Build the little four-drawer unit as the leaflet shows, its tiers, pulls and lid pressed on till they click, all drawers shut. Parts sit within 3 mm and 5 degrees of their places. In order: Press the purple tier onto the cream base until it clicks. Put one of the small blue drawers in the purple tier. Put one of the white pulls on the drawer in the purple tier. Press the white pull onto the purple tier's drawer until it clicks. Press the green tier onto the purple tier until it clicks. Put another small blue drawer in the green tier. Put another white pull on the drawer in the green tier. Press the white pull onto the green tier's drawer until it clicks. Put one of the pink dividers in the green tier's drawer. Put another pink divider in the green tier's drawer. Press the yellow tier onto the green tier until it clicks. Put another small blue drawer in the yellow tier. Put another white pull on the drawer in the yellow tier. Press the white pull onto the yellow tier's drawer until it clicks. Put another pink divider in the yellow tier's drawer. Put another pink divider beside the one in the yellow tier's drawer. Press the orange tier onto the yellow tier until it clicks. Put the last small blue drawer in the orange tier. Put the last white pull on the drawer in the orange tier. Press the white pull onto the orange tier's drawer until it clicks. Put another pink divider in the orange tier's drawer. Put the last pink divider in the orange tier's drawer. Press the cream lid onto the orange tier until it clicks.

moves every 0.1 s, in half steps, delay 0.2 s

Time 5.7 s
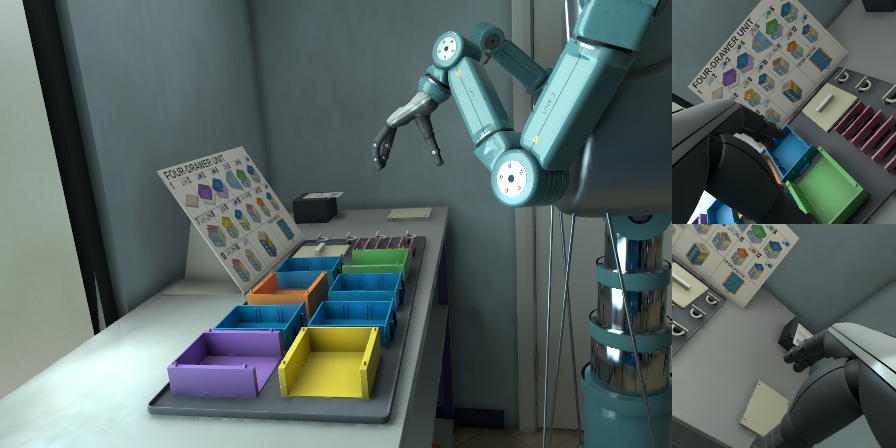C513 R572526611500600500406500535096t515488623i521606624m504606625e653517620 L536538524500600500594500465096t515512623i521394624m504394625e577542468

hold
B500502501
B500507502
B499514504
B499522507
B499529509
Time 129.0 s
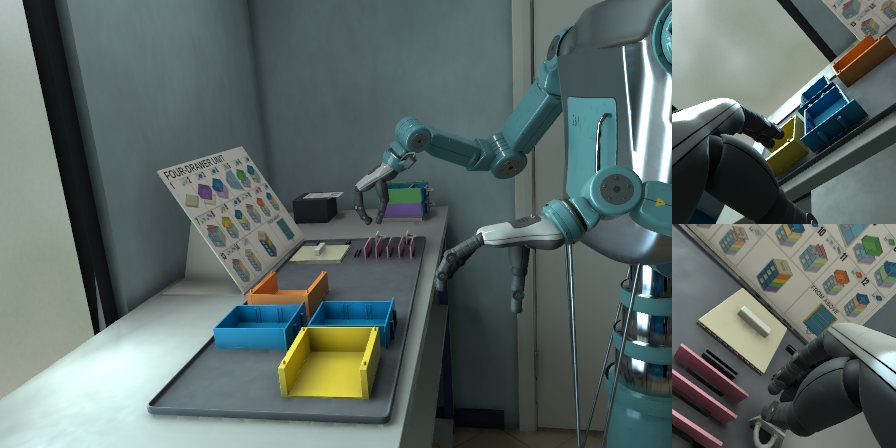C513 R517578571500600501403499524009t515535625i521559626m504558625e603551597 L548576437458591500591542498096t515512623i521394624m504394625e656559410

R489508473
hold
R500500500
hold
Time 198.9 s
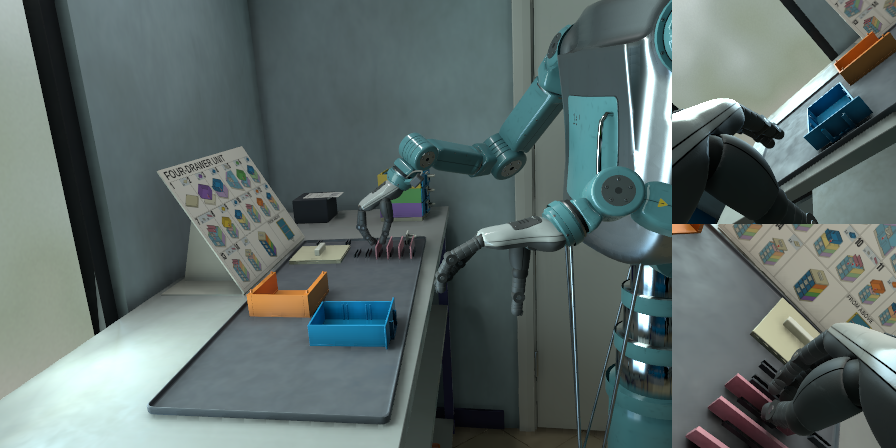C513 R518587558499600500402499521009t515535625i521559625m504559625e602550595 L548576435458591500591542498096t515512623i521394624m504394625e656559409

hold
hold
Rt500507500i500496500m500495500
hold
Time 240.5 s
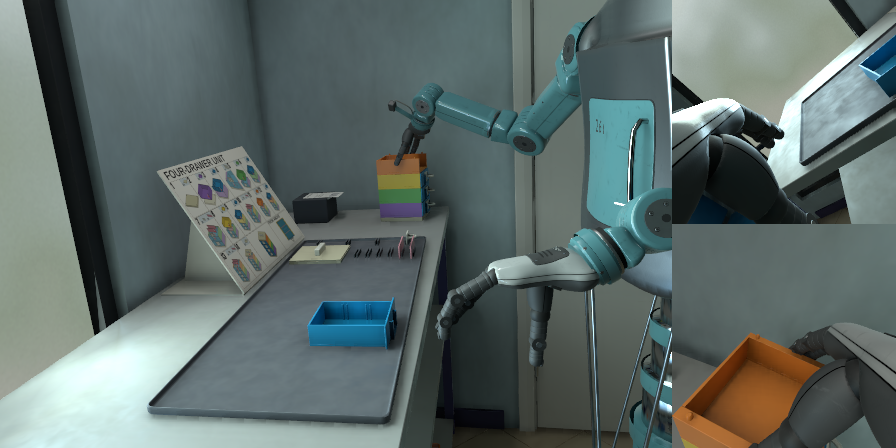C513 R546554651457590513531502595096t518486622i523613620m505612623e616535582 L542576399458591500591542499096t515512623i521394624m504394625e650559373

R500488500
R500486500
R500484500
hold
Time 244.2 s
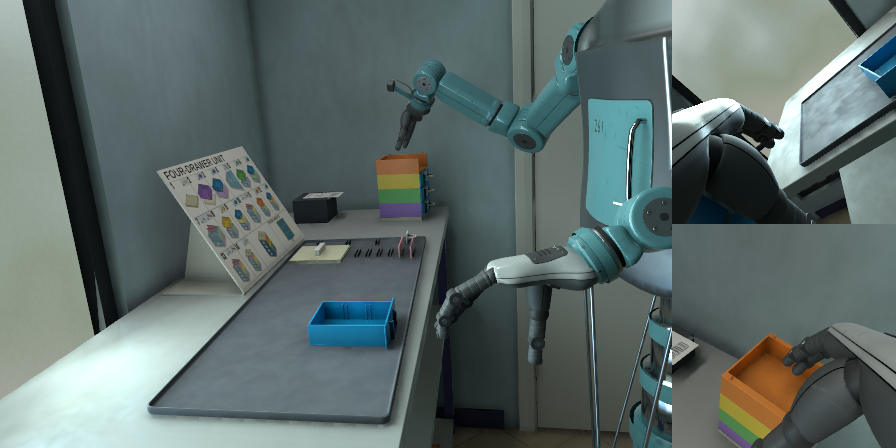C513 R543541632461592507518501598093t515491624i521599625m504599625e617533583 L542576399458591500591542499096t515512623i521394624m504394625e650559373

R480520395499480494500t500501500i500486500m500488500e501520486
R480522395500474492500t500506500i500486500m500488500e502514490
R480524395502470492500t500512500i500487500m500488500e500514490
R478526395502466492500t500512500i500487500m500488500e496514489
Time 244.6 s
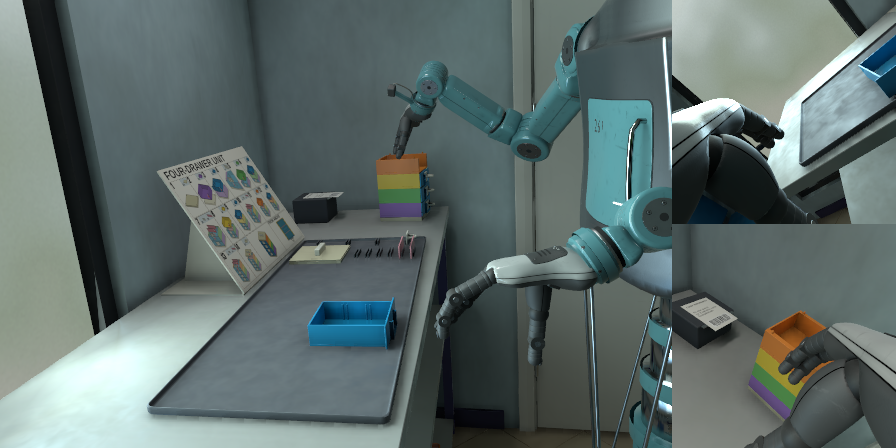C513 R539544609464593501504500600072t515498624i521585625m504584625e617538580 L542576399458591500591542499096t515512623i521394624m504394625e650559373

R478528395502466492500t500511500i500488500m500488500
R478528395502468492500t500511500i500494500m500495500
R480528395502470492500t500511500i500496500m500495500
R479528397502470492500t500511500i500497500
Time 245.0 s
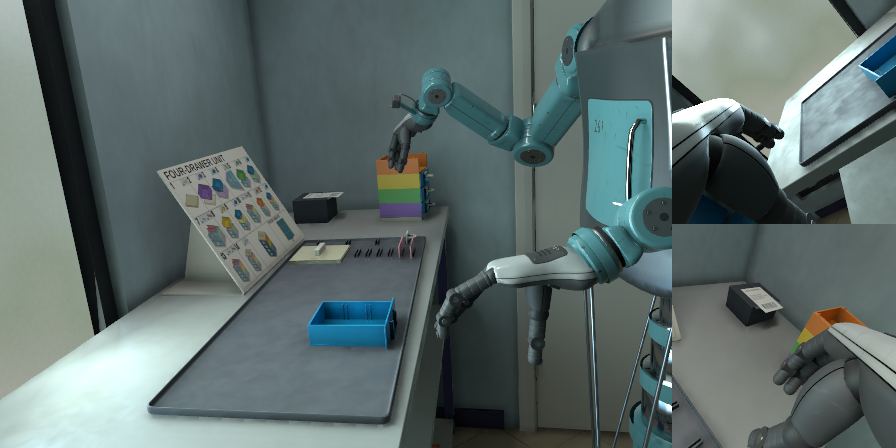C513 R535549586470595496481498598044t515511624i521570625m504570625e617541577 L542576400458591500591542499096t515512623i521394624m504394625e650559373

R478528397502472492500t500511500
R478528397502474492500t501509498i500494499m500496499e464514478
R479528397501474494500t500501500i500499500m500499500
R479528397501474494500t500502500
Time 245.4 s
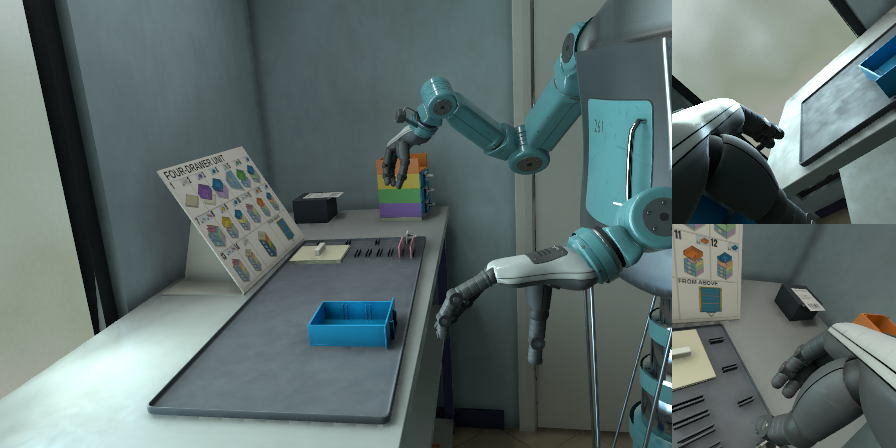C513 R531556564477597492461498592028t515524625i521566625m504567625e611544573 L542576400458591500591542499096t515512623i521394624m504394625e650559373

R480528395501474494500t501514497i500493498m500496499
R482528396502474492500t500501500i500501500m500501500
R482528396502472492500t500499500
R482526396503472495500e459514454
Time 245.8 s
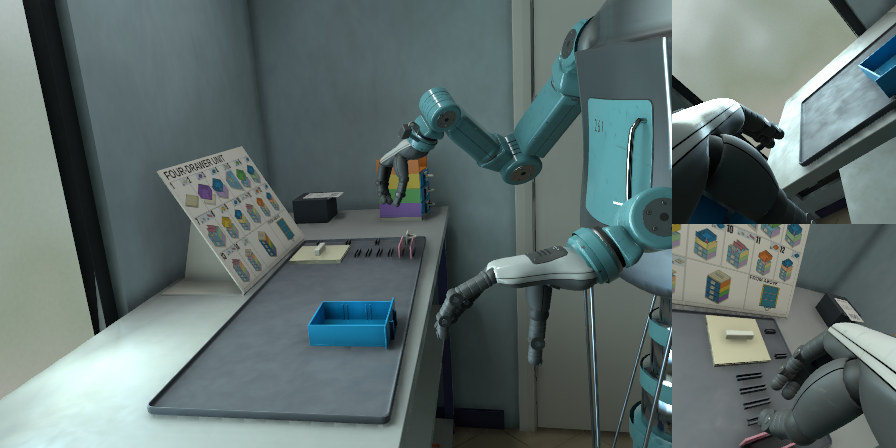C513 R527562542483598490444498583016t516532623i521562624m504564625e602548566 L542576400458591500591542499096t515512623i521394624m504394625e650559374

R482524396503474495500e457512452
R482524396501474494500i500501501e459510446
R484522394501474494500e463510443
R486522395503474495500e464508441
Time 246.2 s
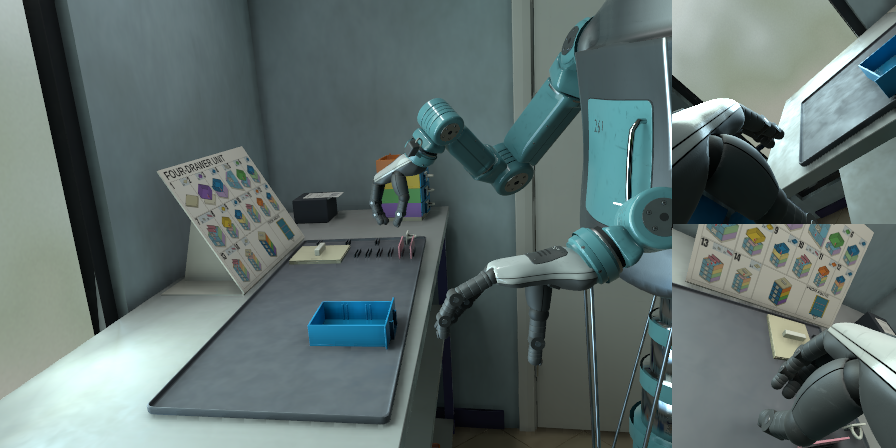C513 R523567519490599491429499570023t515528624i521566625m504566625e593552555 L542576400458591500591542499096t515512623i521394624m504394625e650559373

R486522395505474497500e467506437
R485522392505474497500e469502436
R487520393504474499500e469498434
R489520393504476499500e471496434
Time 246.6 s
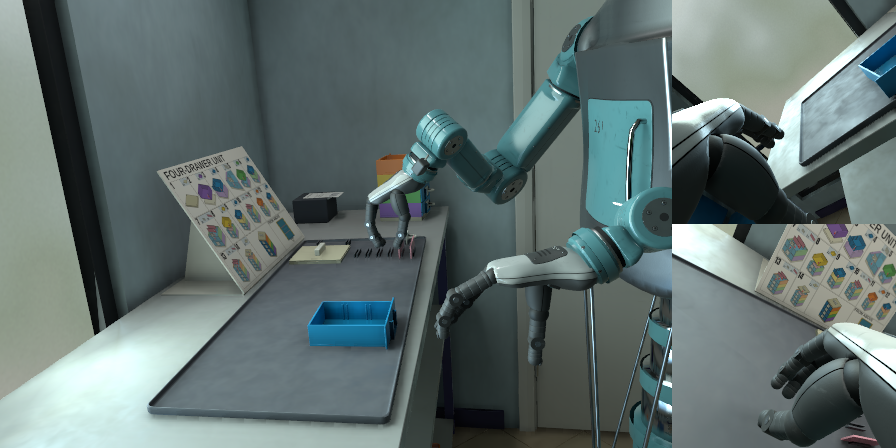C513 R520572497495600492417500555024t515527624i521566626m504566625e585553542 L542576400458591500591542499096t515512623i521394624m504394625e650559373

R489520393505476497500
R489518393507474497500
R491516394504474499500
R492514398504476499500
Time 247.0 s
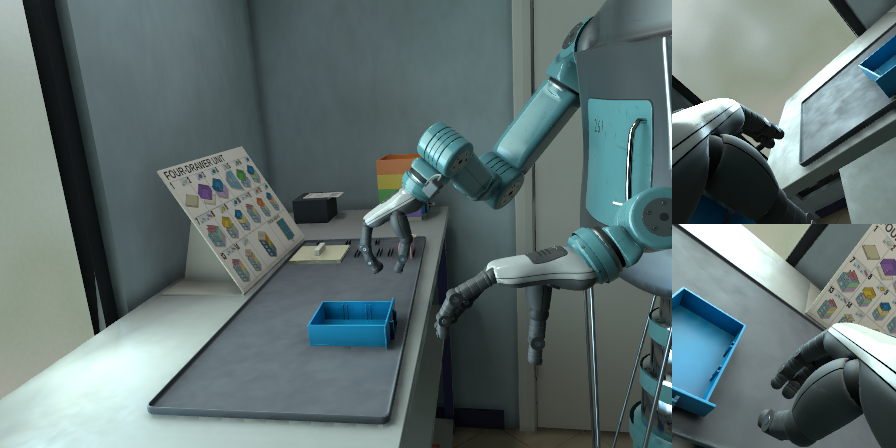C513 R518576474499600496408500539024t515527624i521566626m504566625e578552527 L542576400458591500591542499096t515512623i521394624m504394625e650559373

R492512414504480499500e477478446
R494508435502484498500e472472467
R497506467e482480488
R500502490
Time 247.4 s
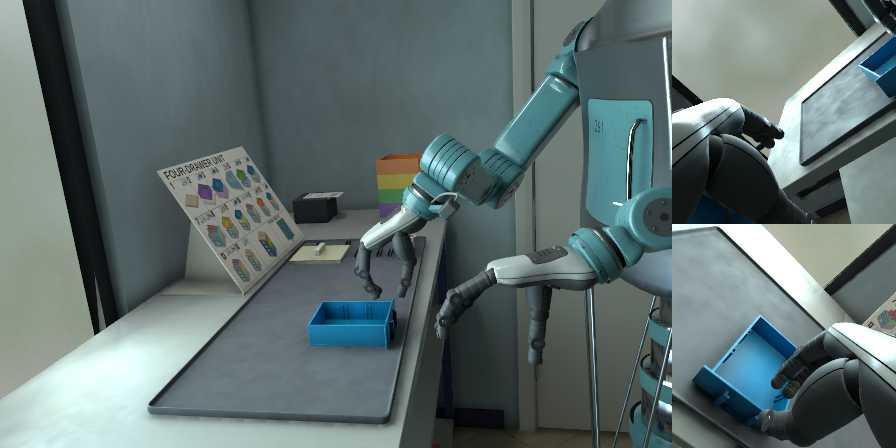C513 R516579454500600500403500524024t515527624i521566626m504566625e574549513 L542576399458591500591542499096t515512623i521394624m504394625e650559373

hold
hold
R498516502500498500500
R498530502
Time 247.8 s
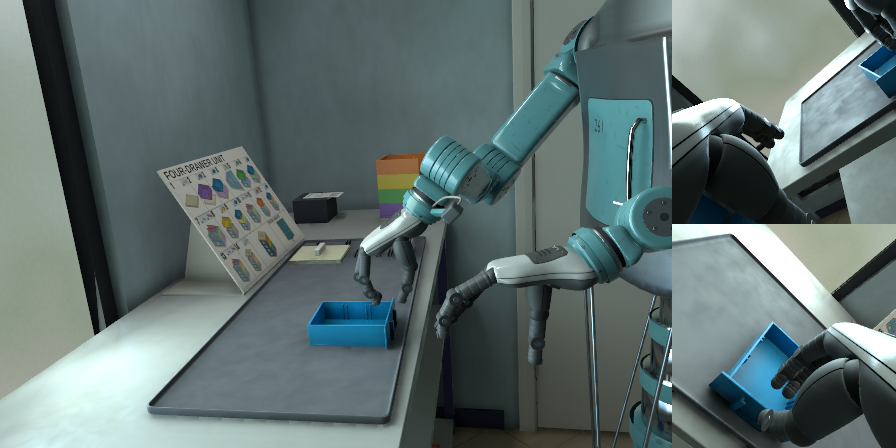C513 R516580451500600500402500521024t515527624i521566626m504566625e572546511 L542576400458591500591542499096t515512623i521394624m504394625e650559373

R500532502
R500526502
R500520502
R500512500
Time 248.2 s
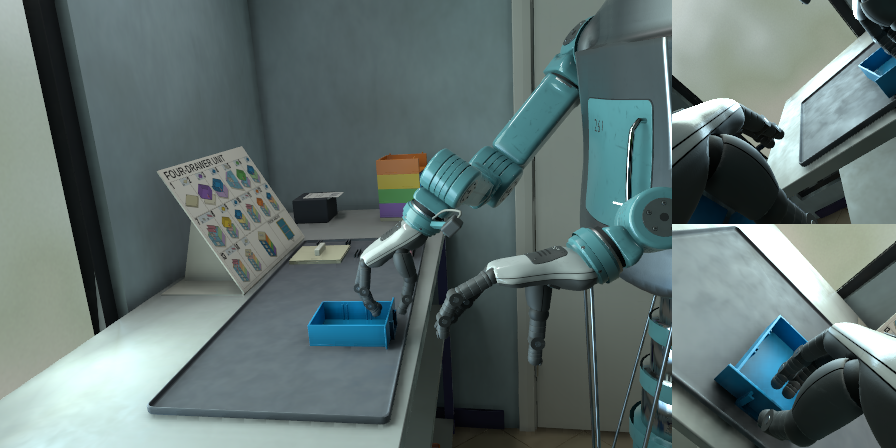C513 R516585452500600500402500521024t515527624i521566626m504566625e573547511 L542576400458591500591542499096t515512623i521394624m504394625e650559373

R500506500
hold
hold
Rt500501501i500496500m500498501
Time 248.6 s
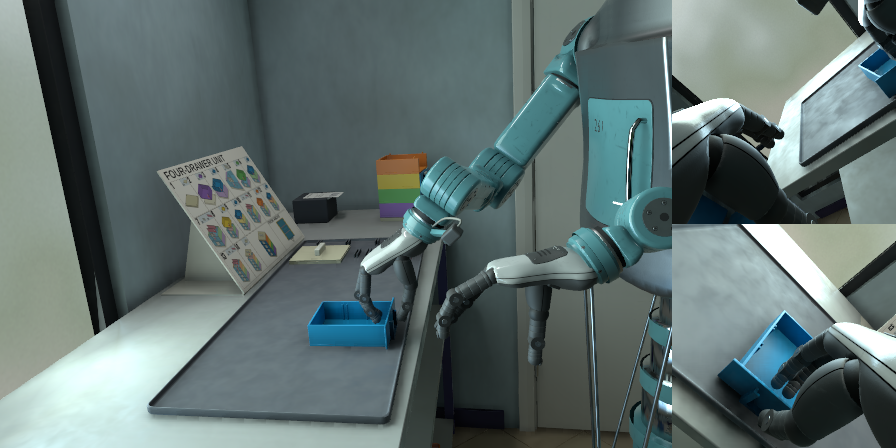C513 R516587452500600500402500520024t515527624i521566626m504566625e574548511 L542576400458591500591542499096t515512623i521394624m504394625e650559373

Rt500504501i500494500m500496501
Rt500504500i500494499m500495500
Rt500506500i500493500m500494500
Rt500506500i500494500m500494500
Rm500495500
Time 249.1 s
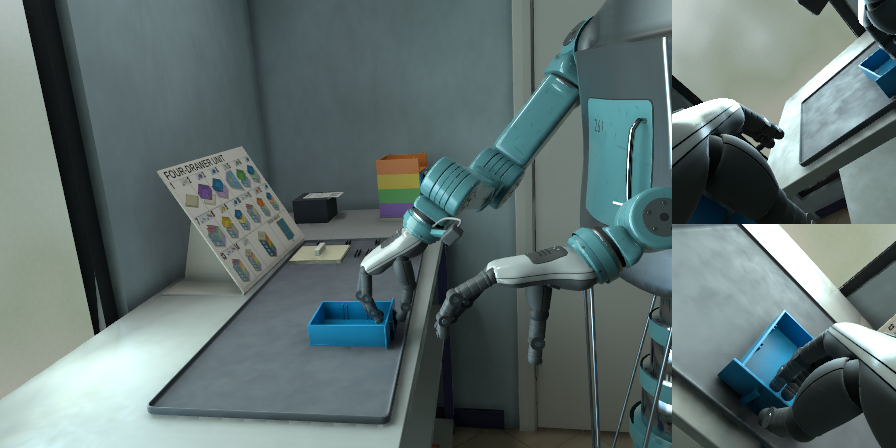C513 R516588452500600500402500521017t515530625i521561626m504563626e574548511 L542576400458591500591542499096t515512623i521394624m504394625e650559373

Rt500505500i500493500m500494500
Rt500505500i500494500m500494500
Rt500505499m500494499
Rt500504500
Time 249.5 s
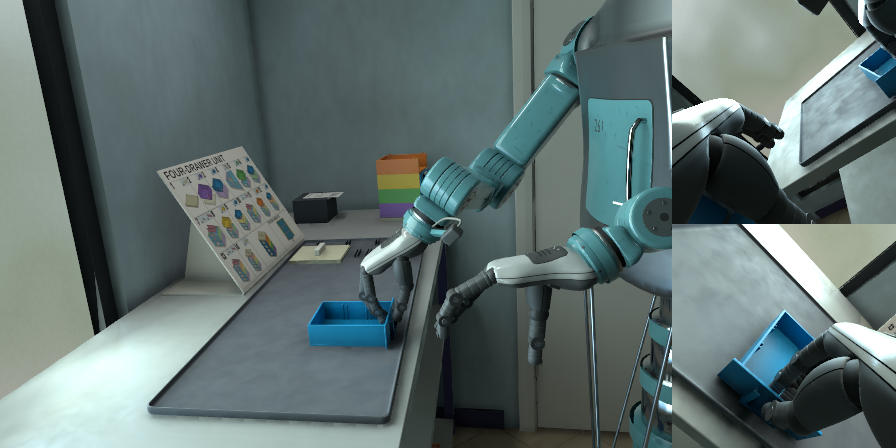C513 R516588452500600500402500521005t516536625i521555626m504557626e574548511 L542576400458591500591542499096t515512623i521394624m504394625e650559373

Rt501516494i499487495m500495497
Rt503530485i498478489m500491494
R500498500t506540476i497471484m501487492
R500488500
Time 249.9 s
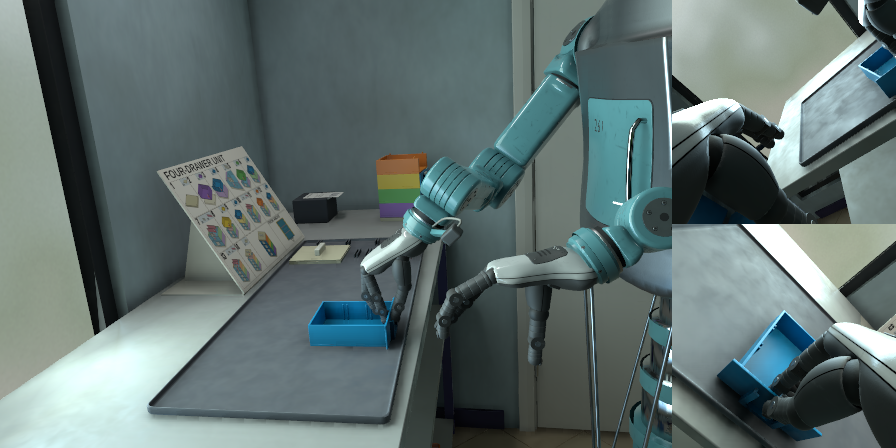C513 R516587452500600500402500521000t515539625i521551626m504552625e574548511 L542576400458591500591542499096t515512623i521394624m504394625e650559373

R500476500t506539477i497471484
R500466498
R500458498m501487493
R500448500
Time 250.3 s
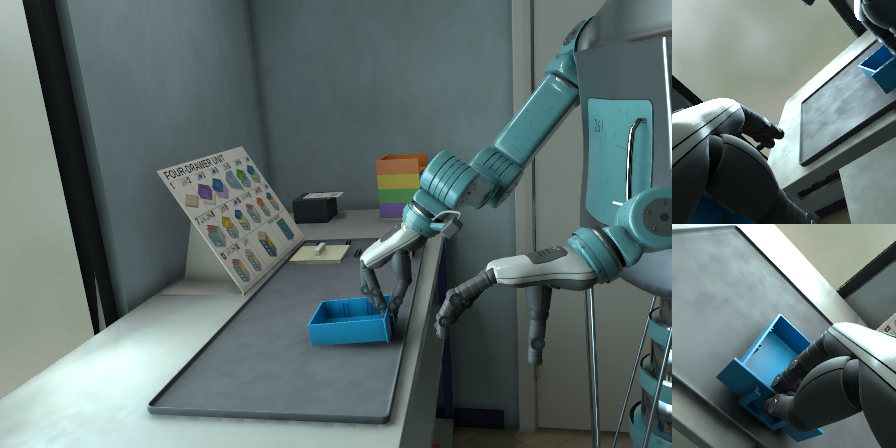C513 R516584452500600500402500521000t515540624i521551626m504552625e573548512 L542576400458591500591542499096t515512623i521394624m504394625e650559373

R500442500e472474504
R500446500e467466509
R498456502e476474507
R500476500500500500500e489488502
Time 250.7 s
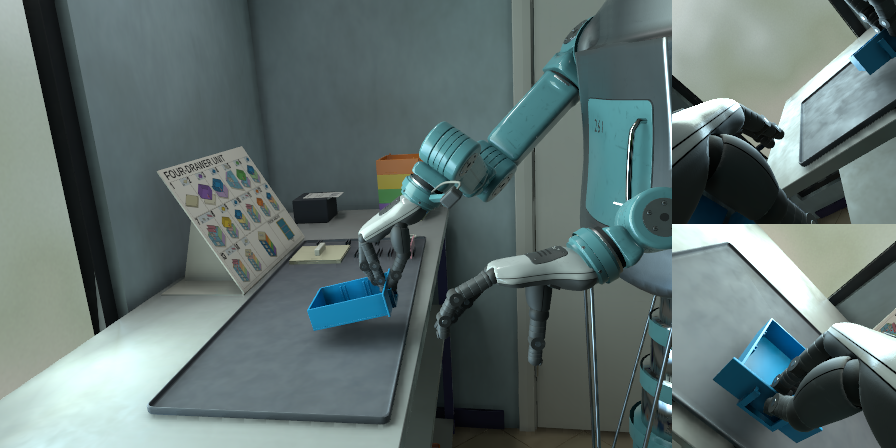C513 R516573452500600500402500520000t516540624i521551626m509552625e570544511 L542576400458591500591542499096t515512623i521394624m504394625e650559373

hold
R500498500
Rm496486492
R500500500
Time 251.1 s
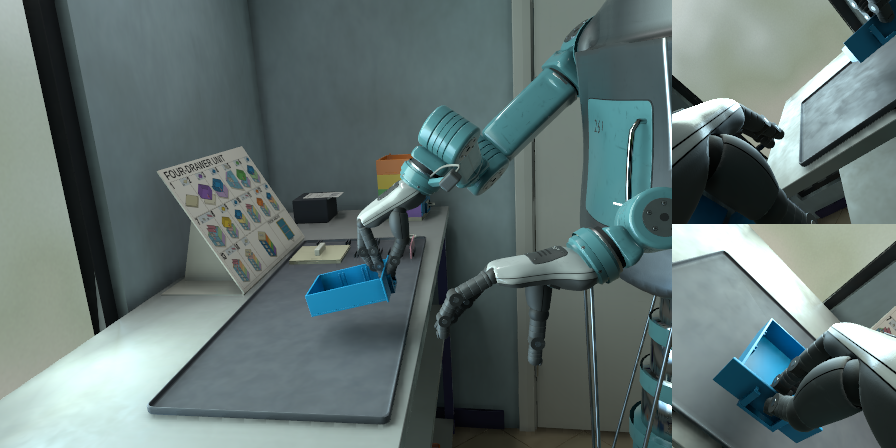C513 R516569452500600500402500521000t516540624i521551626m509552625e567541512 L542576400458591500591542499096t515512623i521394624m504394625e650559373

hold
B500496500
B498485499
B496469498
B495456497
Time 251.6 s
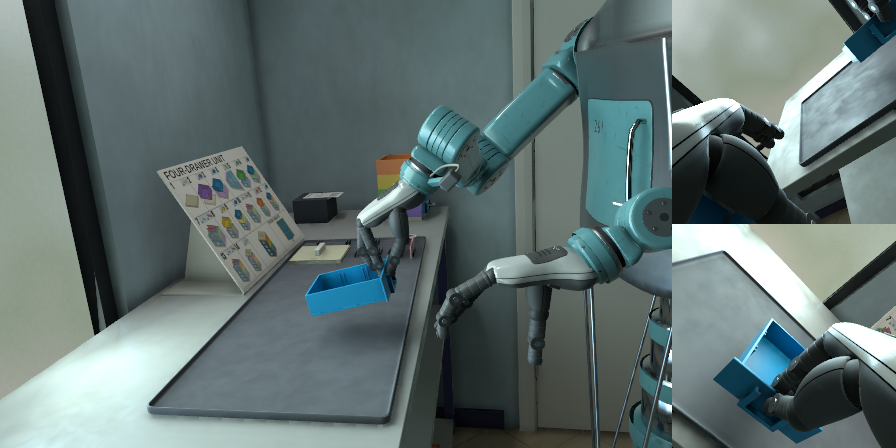C513 R516569452500600500402500521000t516540624i521551626m508552625e566541513 L542576400458591500591542499096t515512623i521394624m504394625e650559374

Rt506538477m497485491 B495448497
B495447497
B495452497
B496463498
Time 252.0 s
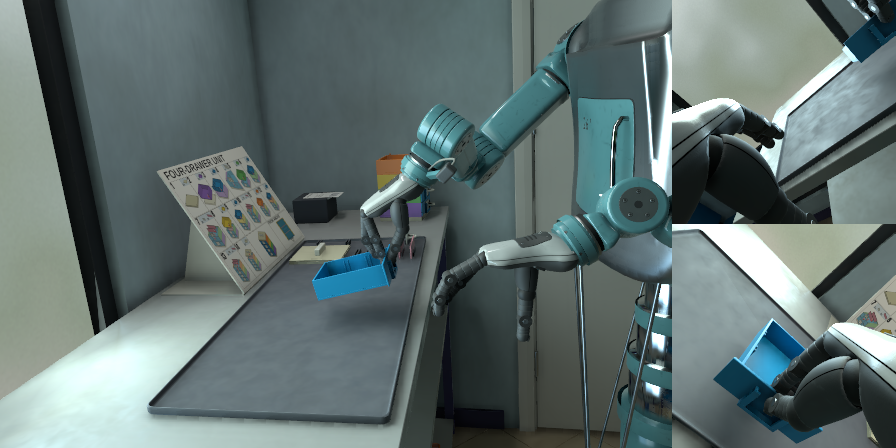C513 R518569471500600500402500521000t516540624i521551626m507552625e569541531 L543576418458591501591542498096t515512623i521394624m504394625e652559391

B497477499
Rt507538478m500486492
hold
hold
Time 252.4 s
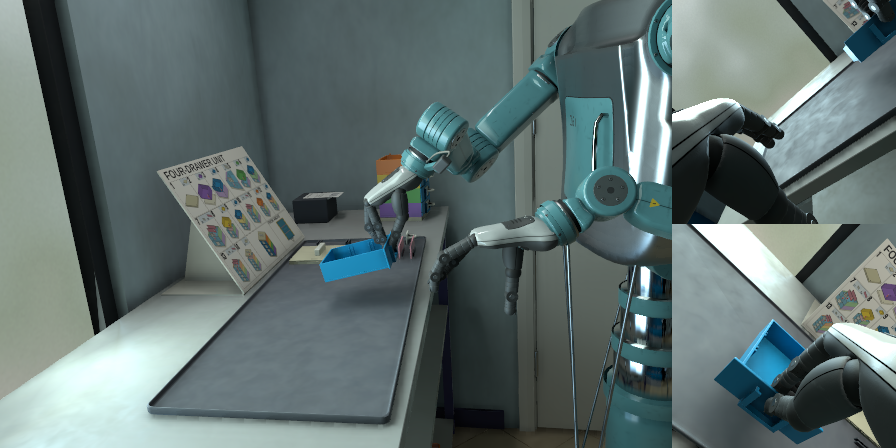C513 R520569489500600500402500522000t516541624i521551626m505552625e572541548 L545576437458591501591542497096t515512623i521394624m504394625e654559408

Rm503489494
hold
hold
hold
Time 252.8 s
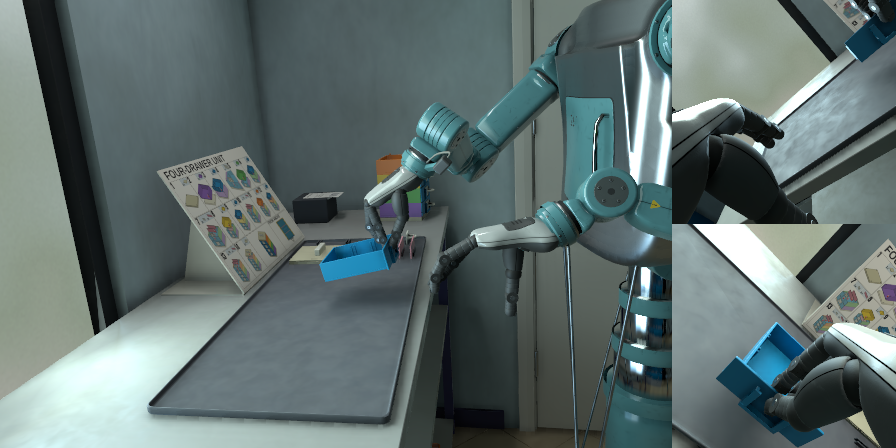C513 R520569488500600500402500522000t515540624i521551626m501552625e572541548 L545576436458591501591542497096t515512623i521394624m504394625e654559408

R504494528
R508488557500502500500
R510484584
R512480597498502500500
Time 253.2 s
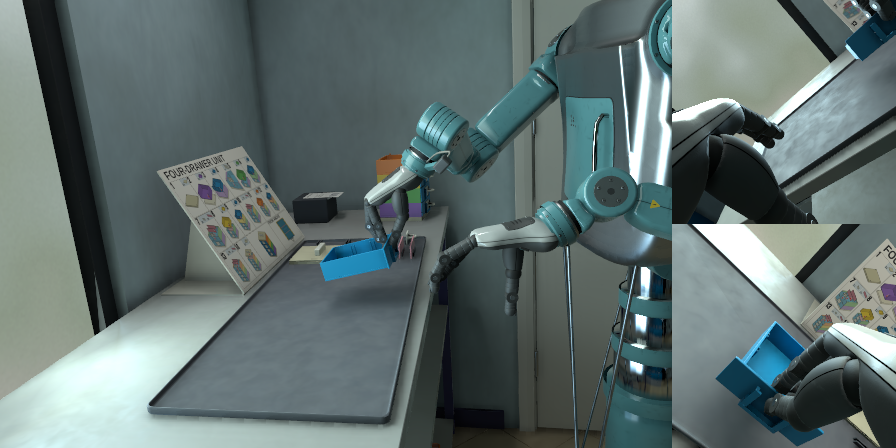C513 R520568490500600500402500522000t515540624i521551626m502552625e572541550 L545576436458591501591542497096t515512623i521394624m504394625e654559408

R512478603498504500500e517504592
R514478605496504499500i496470483m503488493e521498593
R516476606496504499500
R516476606497502497500
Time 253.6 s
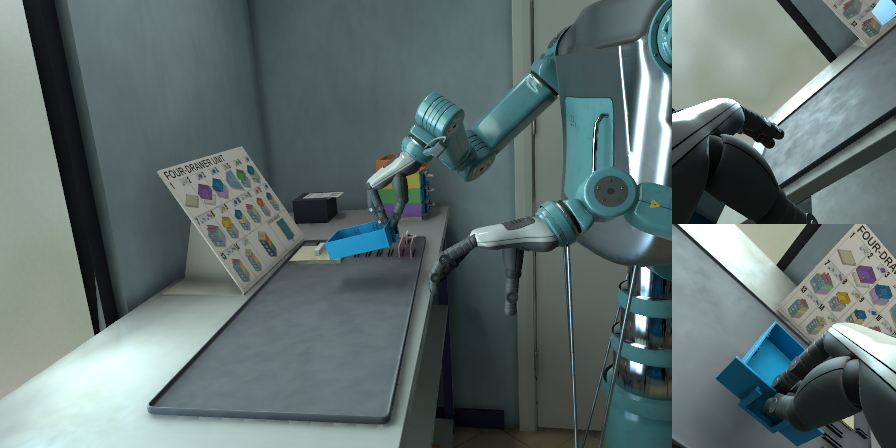C513 R523564510500600499403500524000t515540624i521551626m502552625e575543567 L545576436458591501591542497096t515512623i521394624m504394625e654559408

R516476606497502497500
R516476606495504497500
R516474604
R518474604496504499500e551472583
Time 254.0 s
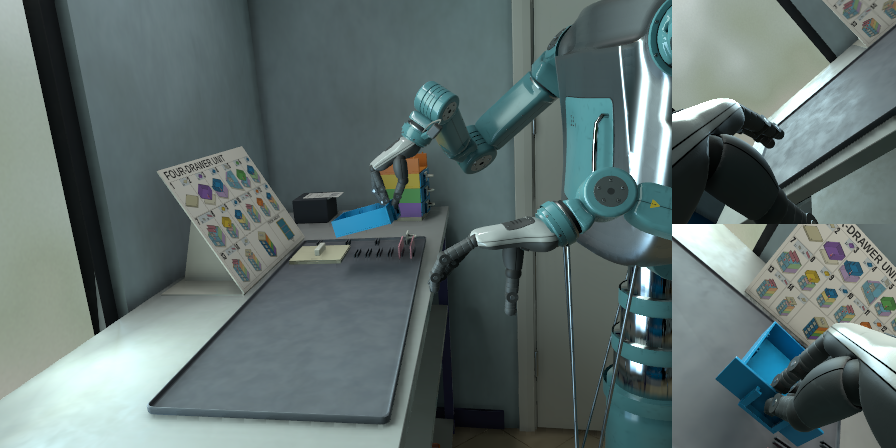C513 R526559532501600495403502526000t515540624i522551626m501552625e582542586 L545576436458591501591542497096t515512623i521394624m504394625e654559408

R518474604e556466582
R520474605500504500500e561460577
R521472603
R523470601500502500500
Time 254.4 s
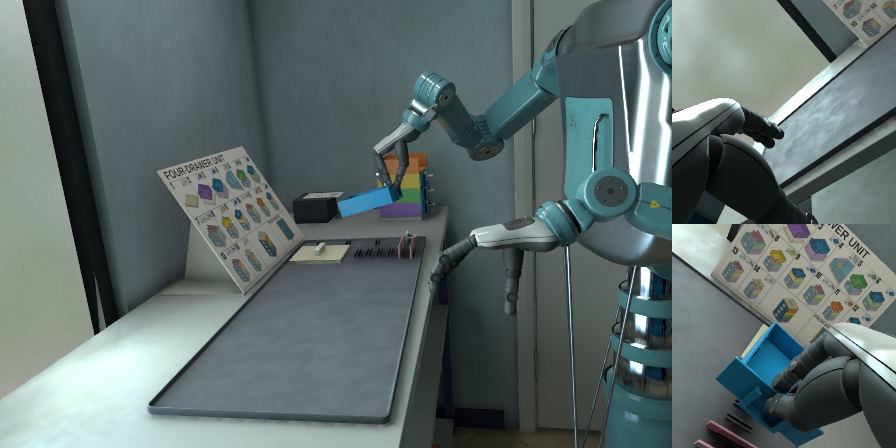C513 R530554555501600492404504528000t515540624i522551626m501552625e593537604 L545576436458591501591542497096t515512623i521394624m504394625e654559408

R525470602502502500500
R525470600503502503500
R527468592505504503500t506538478i496469482m504487492
R529468582505504503500e573430539
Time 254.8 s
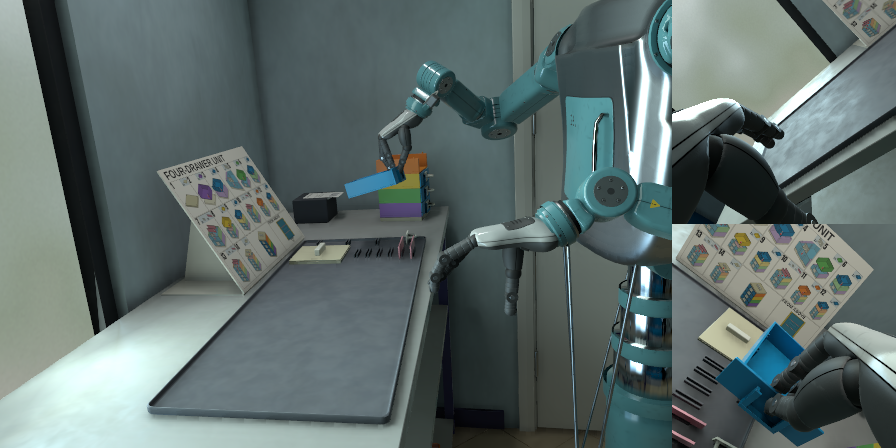C513 R535548577501600492405503530000t515540624i522551626m501552625e608526619 L545576436458591501591542497096t515512623i521394624m504394625e654559408

R531468574507502504500e567462521
R532468570509500504500e557508502
R538468572509502506500e552546487
R548472578511504506500e554562477
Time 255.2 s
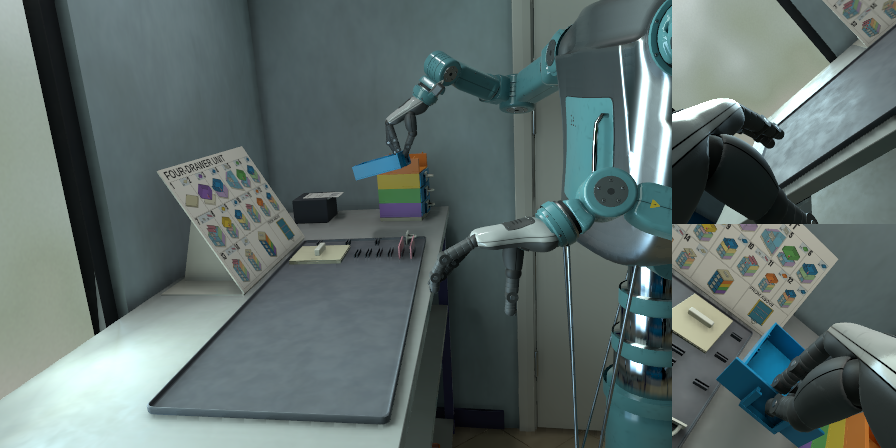C513 R541541595498600496405499531000t515540624i521551626m501552625e624514627 L545576436458591501591542497096t515512623i521394624m504394625e654559408

R560478583513504507500e558566470
R570486583513506507500
R577494580513506505500
R582504575513504505500
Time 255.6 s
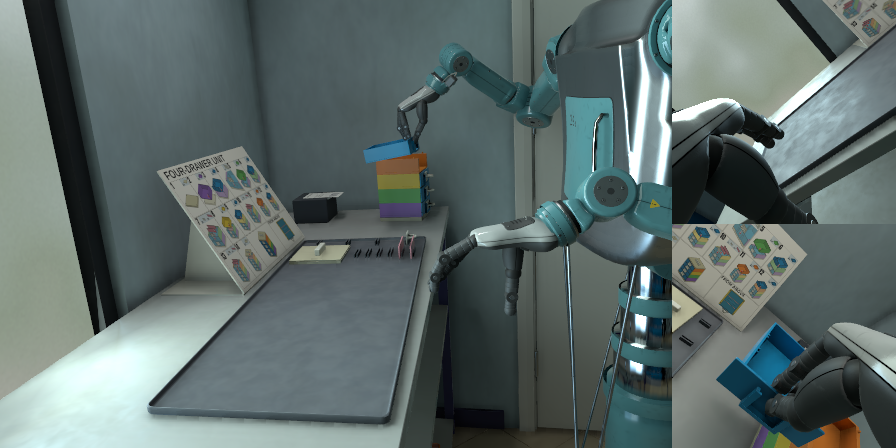C513 R550535611493600503406492532000t515540624i521551626m501552625e636525623 L545576436458591501591542497096t515512623i521394624m504394625e654559408

R583512569513504505500
R584520563511506505500
R582524555509504504500
R570522544506504501500
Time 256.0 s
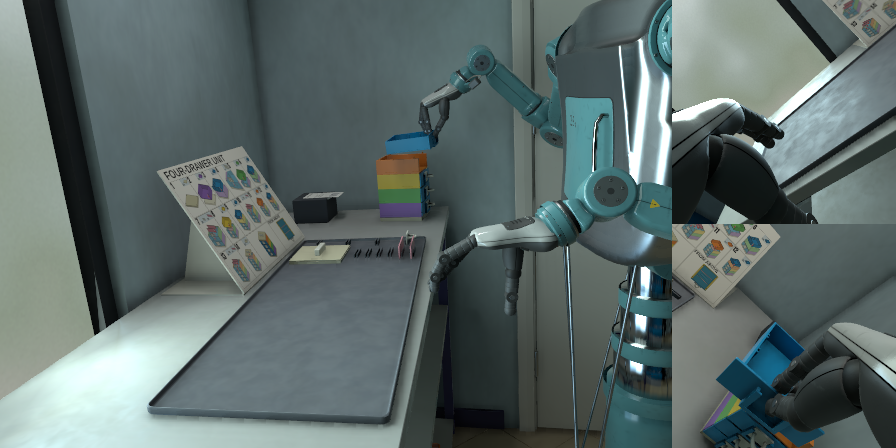C513 R567535627488599512407485534000t515540624i521551626m501552625e650538612 L545576436458591501591542497096t515512623i521394624m504394625e654559408

R551518530504504501500
R525510516m504486492
hold
R500500500
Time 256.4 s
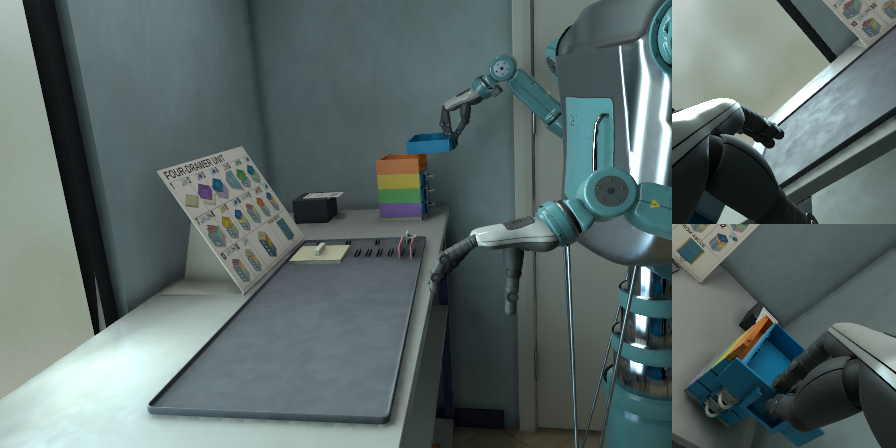C513 R581539637486598517408481535000t515540624i521551626m501552625e659544602 L545576436458591501591542497096t515512623i521394624m504394625e654559408

hold
hold
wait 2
R498500498
hold
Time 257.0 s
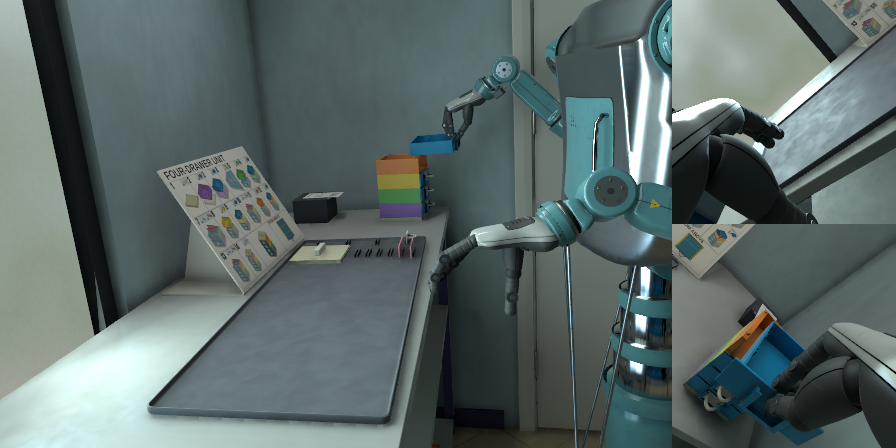C513 R582540638487598518409481536000t515540624i521551626m503552625e660545601 L545576436458591501591542497096t515512623i521394624m504394625e654559408

hold
R500500500500498502500
R500504502500496502500
R500508502500494502500
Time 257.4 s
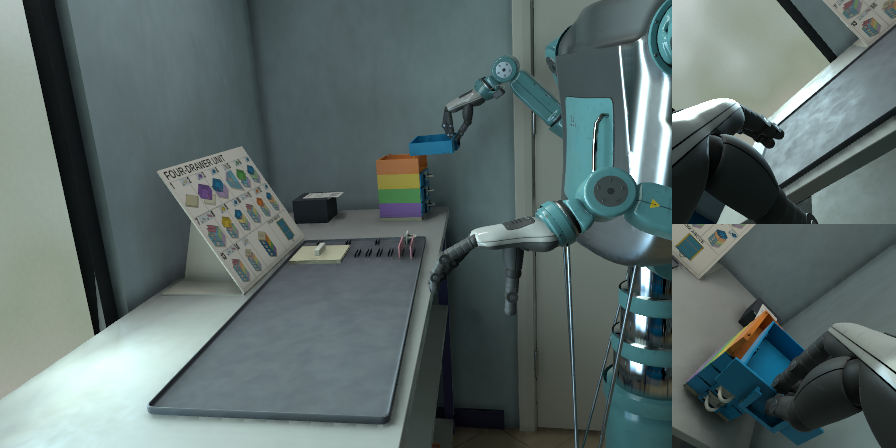C513 R582540638486597518408481535000t515540624i521551626m503552625e660545601 L545576436458591501591542497096t515512623i521394624m504394625e654559408

R500514502
R500516500
R499512494
R496510491498500502500
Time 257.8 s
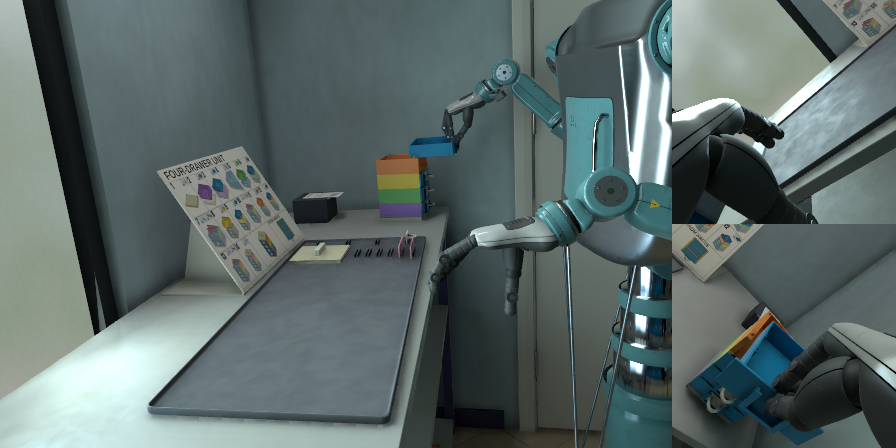C513 R582542638485597517408480533000t515540624i521551626m503552625e660546600 L545576436458591501591542497096t515512623i521394624m504394625e654559408

R497512495493500503500
R500514502489500506500
R501518506487500505500
R496520509487500505500t506537478i497468481
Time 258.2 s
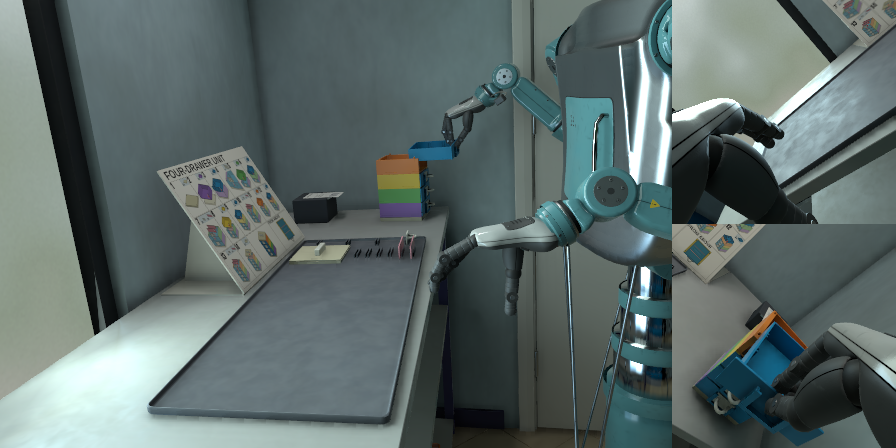C513 R582545637484598514408480534000t515540624i521551626m503552625e661547598 L545576436458591501591542497096t515512623i521394624m504394625e654559408

R483520511
R473518512
R468516514
R466516513
